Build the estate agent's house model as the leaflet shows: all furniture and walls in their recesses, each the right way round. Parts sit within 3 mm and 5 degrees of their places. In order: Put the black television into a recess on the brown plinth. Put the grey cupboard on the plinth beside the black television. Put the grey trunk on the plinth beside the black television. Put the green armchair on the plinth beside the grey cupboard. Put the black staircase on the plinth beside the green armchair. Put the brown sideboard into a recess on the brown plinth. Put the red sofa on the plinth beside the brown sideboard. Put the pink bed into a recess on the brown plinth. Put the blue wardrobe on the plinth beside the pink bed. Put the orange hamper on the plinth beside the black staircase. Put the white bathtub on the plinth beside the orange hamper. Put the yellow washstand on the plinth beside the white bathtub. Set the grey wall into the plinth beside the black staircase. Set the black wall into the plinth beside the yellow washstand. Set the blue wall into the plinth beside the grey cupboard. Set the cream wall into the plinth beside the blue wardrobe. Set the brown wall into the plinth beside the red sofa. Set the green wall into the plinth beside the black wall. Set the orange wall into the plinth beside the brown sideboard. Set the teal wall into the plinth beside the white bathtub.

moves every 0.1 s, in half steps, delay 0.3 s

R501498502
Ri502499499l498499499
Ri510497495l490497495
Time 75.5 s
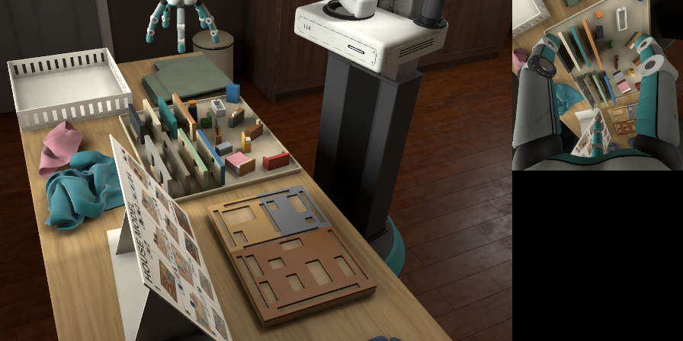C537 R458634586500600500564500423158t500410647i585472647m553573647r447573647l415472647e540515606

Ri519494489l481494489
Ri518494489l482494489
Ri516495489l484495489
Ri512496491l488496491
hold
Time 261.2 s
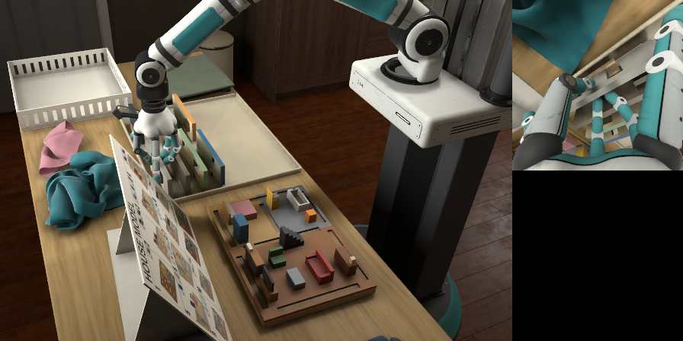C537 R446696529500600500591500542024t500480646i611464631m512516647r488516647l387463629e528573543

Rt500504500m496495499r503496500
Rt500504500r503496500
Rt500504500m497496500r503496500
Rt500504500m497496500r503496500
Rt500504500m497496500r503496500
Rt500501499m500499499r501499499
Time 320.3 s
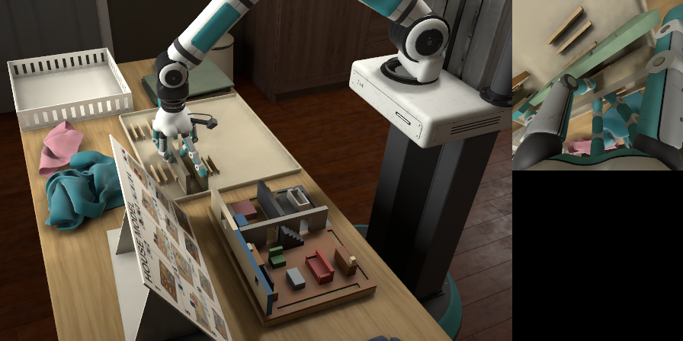C537 R456696534497600506410500457018t500484647i611464631m510513647r489514646l388464630e533565544

Rt500500499m500499499r504495499
Rt500504498m497495497r502496498
Rt500511494i499501501m494490494r505493495l502500501
Rt500517490i496502504m491487491r507490492l505501504
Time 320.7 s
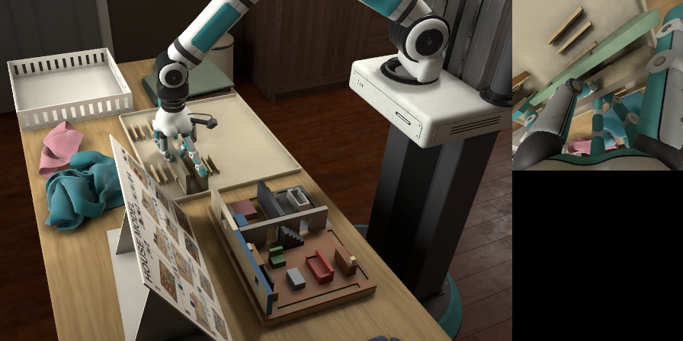C537 R456696534497600506410500457012t500487648i612464630m508512648r492512648l388464630e533565544

R501494502t500518489i493502506m491486491r508488491l507502506
R501486502i493502506l506502504
R503466500i493502505l504501503
R503440500l502501502
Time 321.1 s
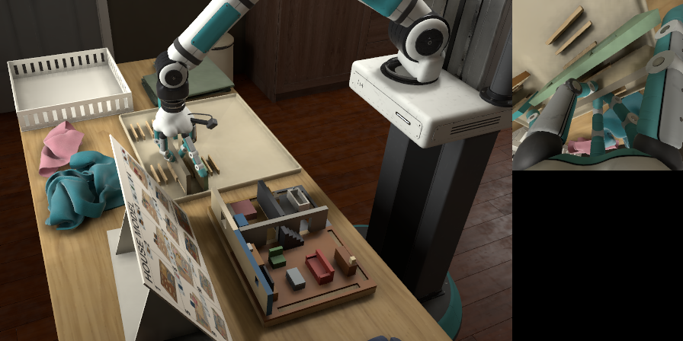C537 R456696534497600506410500457009t500488647i609465633m507511647r493511647l394465635e533565544

R506420495500504500500
R512412486500508500500i501500500
R525420470500512500500
R543438451502522499500r507488492l501500501
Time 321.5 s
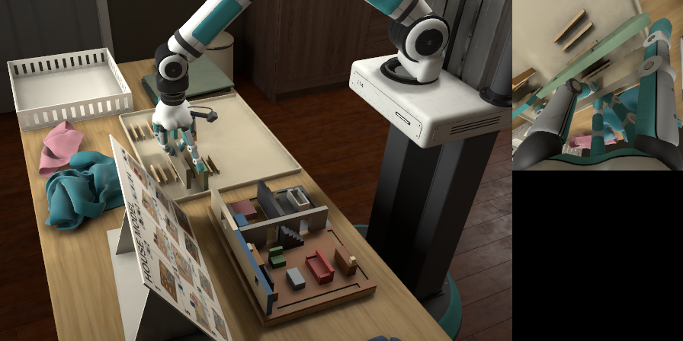C537 R456687534497600506409500458008t500488647i598468641m506510647r493510646l400467640e538559545

R558458432502530499500
R569480416500536500500i499500501m492486491
R574492409499540498500
R577498407499542498500
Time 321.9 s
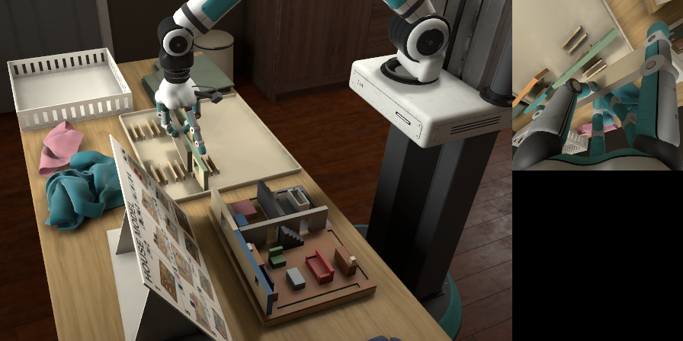C537 R463671525498600507405500470008t500488647i599468640m506510647r493510646l400467640e547550541

R578498405499542498500i500500499m493486491
R580498407500542500500
R578498408500542500500i499500500
R578498408497542500500i495502503
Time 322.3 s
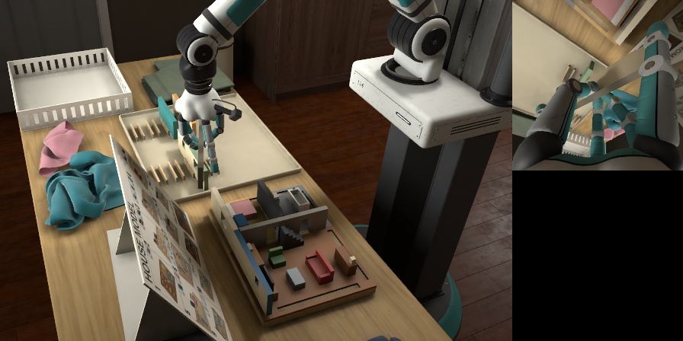C537 R479670505500600508400500500008t500488647i598468641m506510647r493510646l402468641e555546533

R577498407497542500500i493502504
R577498407499542498500
R577498407499542498500
R578498408499542498500i497501501
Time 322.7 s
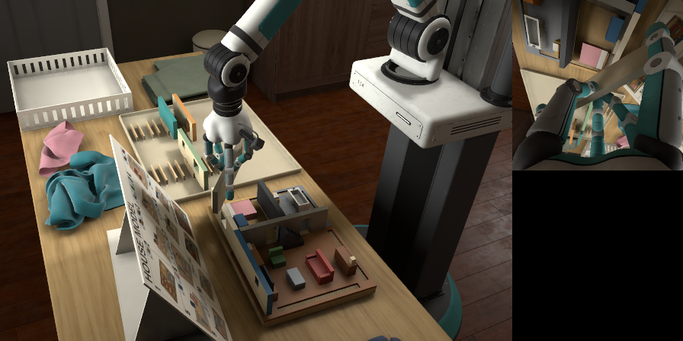C537 R497670484502600507405499532008t500488647i596469642m506510647r493510646l402468641e562545525

R578498408497542500500
R577496407498542501500
R575496408500542500500
R576498410499542498500
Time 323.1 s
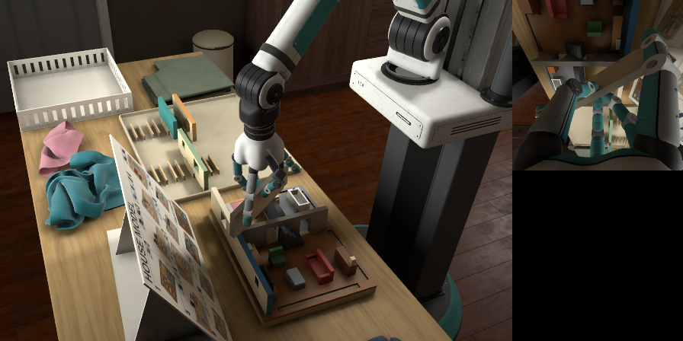C537 R514670463504600506420500560008t500488647i590471645m506510647r493510646l402468641e568546517

R573498412497540500500
R567500420497536500500
R555508437499530498500
R538520458499520498500
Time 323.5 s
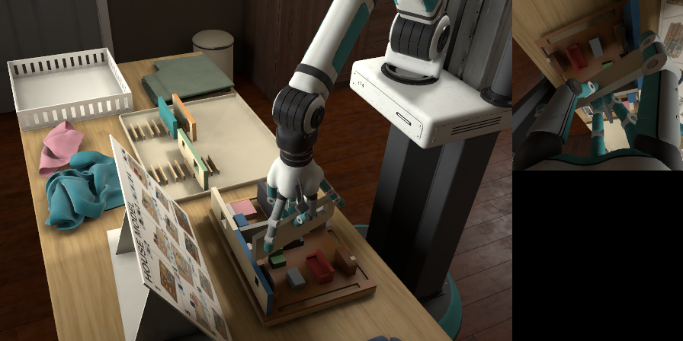C537 R531670442505600505443499582008t500488647i589471645m506510647r493510646l402468641e574549508

R521536476497512500500
R510552490
R504558499
R502554503500500500500
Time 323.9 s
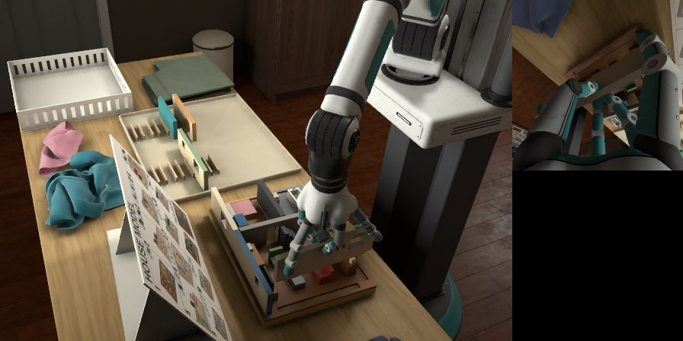C537 R541674429506600503460499592008t500488647i589471645m506510647r493510646l402468641e576553501

R501538504
R500520503
R501506502
Rm494486491r506488492
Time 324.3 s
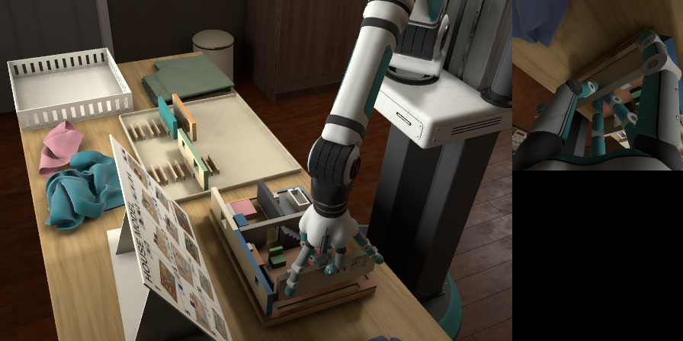C537 R542686428507600503462499592008t500488647i589471645m506510647r493510646l402468641e573559497

hold
R500498503
hold
R500500503498500501500
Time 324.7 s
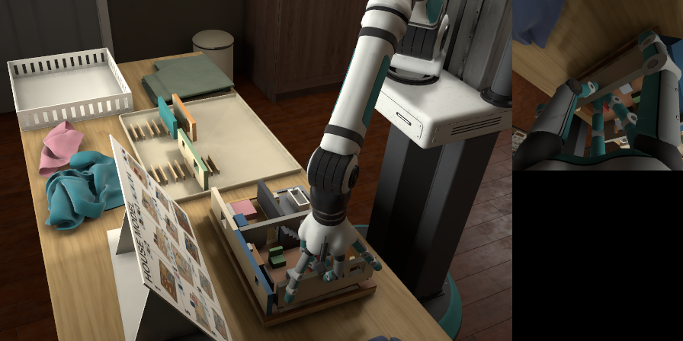C537 R542688428507600503461500592008t500488647i589471645m507510647r493510646l402468641e573559496

R496502501497500502500
R493504501496502501500
R494504502496502501500
R495502504
R497498502498500501500
